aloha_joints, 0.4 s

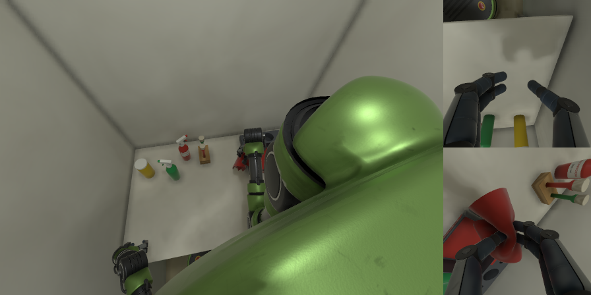R joints 37 -11 120 -14 -109 -61, 373 -410 1002, 48 7 -87, 81 36 47, 4, tips 0 -21 143, 12 0 145, -12 -1 145. L joints 0 -33 112 -39 -44 -100, 348 254 892, 31 -11 -95, 58 81 10, 34, tips 0 26 146, 12 -25 146, -12 -25 147. Torso joints 789. Base. Head -38 57. Camera 86 -43 1781, 42 -33 -84, -62 -78 0
[-0.002, -0.574, 1.963, -0.680, -0.771, -1.745, 0.27, 0.000, 0.026, 0.146, 0.012, -0.025, 0.146, -0.012, -0.025, 0.147, 0.643, -0.193, 2.094, -0.243, -1.906, -1.065, 0.03, 0.000, -0.021, 0.143, 0.012, 0.000, 0.145, -0.012, -0.001, 0.145, 0.789, 0.000, 0.000, 0.000, -0.669, 1.001]

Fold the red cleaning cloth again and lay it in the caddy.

[-0.003, -0.574, 1.963, -0.681, -0.772, -1.744, 0.27, 0.000, 0.027, 0.145, 0.012, -0.025, 0.147, -0.012, -0.025, 0.146, 0.847, 0.069, 1.869, -0.489, -1.798, -1.807, 0.00, 0.000, 0.007, 0.130, 0.012, -0.021, 0.132, -0.012, -0.022, 0.131, 0.789, 0.000, 0.000, 0.000, -0.669, 1.001]
